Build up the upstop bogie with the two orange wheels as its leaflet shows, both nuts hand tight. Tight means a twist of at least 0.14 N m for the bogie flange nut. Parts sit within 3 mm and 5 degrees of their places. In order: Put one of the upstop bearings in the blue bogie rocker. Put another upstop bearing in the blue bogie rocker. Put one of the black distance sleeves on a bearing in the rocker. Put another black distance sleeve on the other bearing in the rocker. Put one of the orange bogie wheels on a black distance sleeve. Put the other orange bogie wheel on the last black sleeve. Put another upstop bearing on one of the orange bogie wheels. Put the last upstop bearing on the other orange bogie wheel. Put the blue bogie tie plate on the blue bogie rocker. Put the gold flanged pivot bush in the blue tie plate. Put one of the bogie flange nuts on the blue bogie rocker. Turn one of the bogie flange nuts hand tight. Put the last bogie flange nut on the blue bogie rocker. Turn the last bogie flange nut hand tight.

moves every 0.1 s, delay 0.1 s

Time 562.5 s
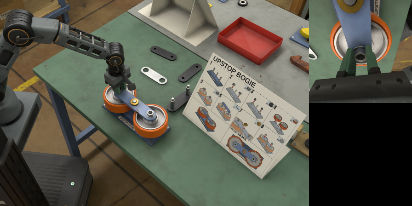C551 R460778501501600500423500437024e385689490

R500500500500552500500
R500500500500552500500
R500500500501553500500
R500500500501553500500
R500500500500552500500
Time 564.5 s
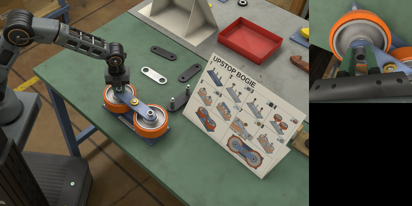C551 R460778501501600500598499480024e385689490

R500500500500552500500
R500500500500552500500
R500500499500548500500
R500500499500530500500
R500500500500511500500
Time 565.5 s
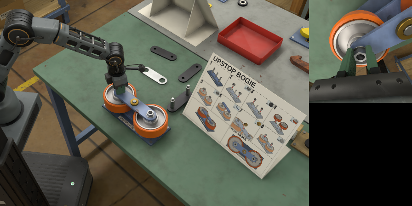C551 R460778501501600500539500408024e385689490

hold
R500500500
hold
R500500501500497500500
R500500500500481500500
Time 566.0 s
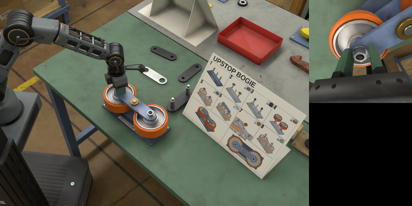C551 R460778501501600500545500410036e385689490

R500500500500463500500
R500500500500456500500
R500500500500455500500
R500500500499455500500
R499500500499455500500
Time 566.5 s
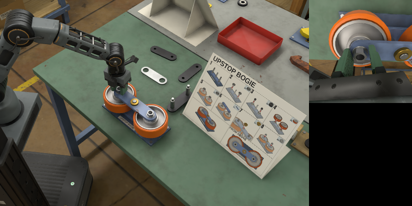C551 R460778500501600500594499465036e385689490

R499500500500455500500
R500500500500455500500
R500500500500455500500
R500500500500455500500
R500499500500454500500
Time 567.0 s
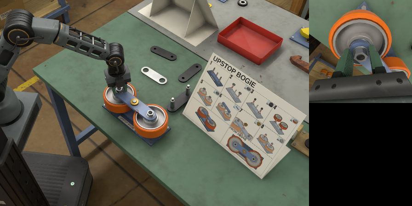C551 R460779501500600501587499549036e385689490

R500500500499457500500
R500500500499474500500
R500500500500492500500
hold
R500500500500500500483
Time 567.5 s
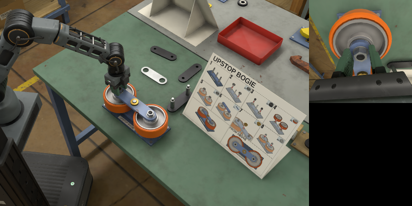C551 R460778500500600500560500580036e385689490

hold
hold
hold
hold
hold
R500500500500504500493
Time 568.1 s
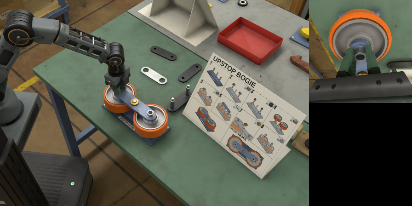C551 R460778501500600500560500580024e385689490

R500500500500521500504
R500500500500538500500
R500500500501546500500
R500500500501547500500
R500500500500547500500
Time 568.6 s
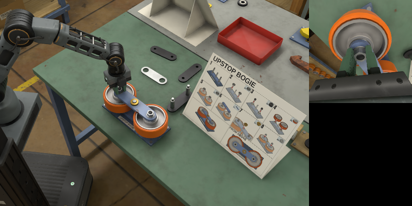C551 R460778501500600500594500534024e385689490

R500500500500546500500
R500500500501537500500
R500500500501527500500
R500500500500522500500
R500500500500522500500
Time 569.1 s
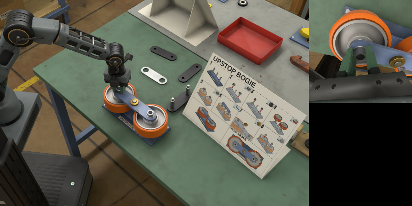C551 R460779501501600500592500462024e385689490

R500500500500522500500
R500500500500520500500
R500500500500513500500
hold
hold
